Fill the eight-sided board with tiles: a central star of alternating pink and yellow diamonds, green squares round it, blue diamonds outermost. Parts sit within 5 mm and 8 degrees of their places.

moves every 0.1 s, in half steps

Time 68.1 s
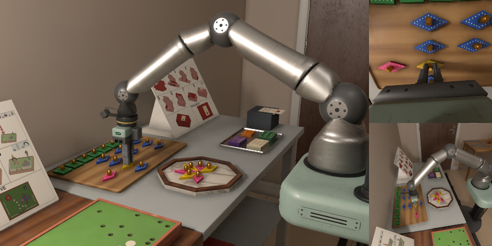C517 R453628570500600500538500593012e527519555

hold
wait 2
R500486500
R500474500
R509464495500492500500
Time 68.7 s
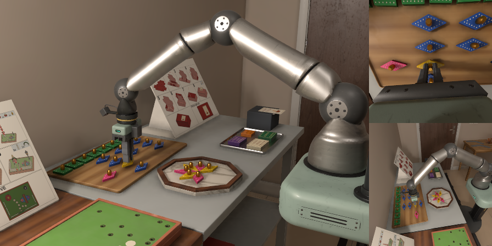C517 R453625570500600501538500593012e528517555

R521464491499482498500
R542464485500474500500
R560470476500468500500
R574482471500466500500
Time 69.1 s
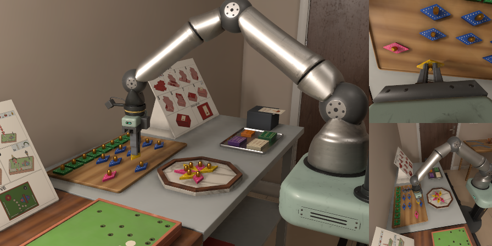C517 R462617567499600501520500598012e536507554

R578494467499466498500
R581500467499466498500
R582500469500466500500
R581500467500466500500
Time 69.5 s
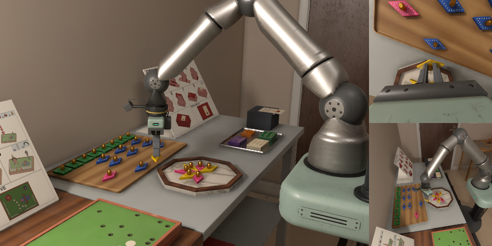C517 R480617560499600500494499600012e546496553

R583500466499466498500
R583500466499466498500
R581500467500468500500
R581500467500466500500e544470494
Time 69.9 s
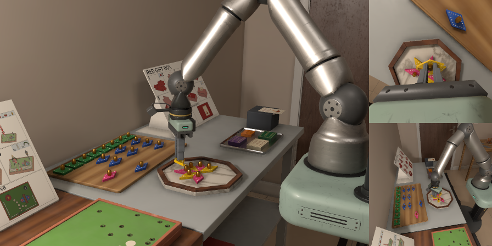C517 R495617554499600500472500596012e556488551

R581500467499466498500
R576500471499466498500
R565502473500468500500
R547512482500472500500
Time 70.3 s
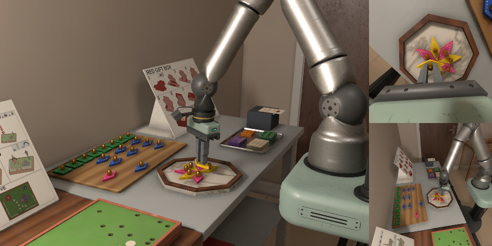C517 R514617546499600500446499584012e564482548

R527520489500478500500
R512516496
hold
hold
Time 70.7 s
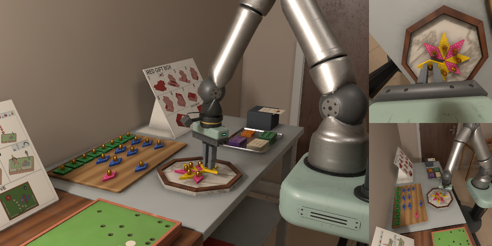C517 R518620545499600500438499578012e564483549

R500500500
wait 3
R500512500
R503524500
R502526499
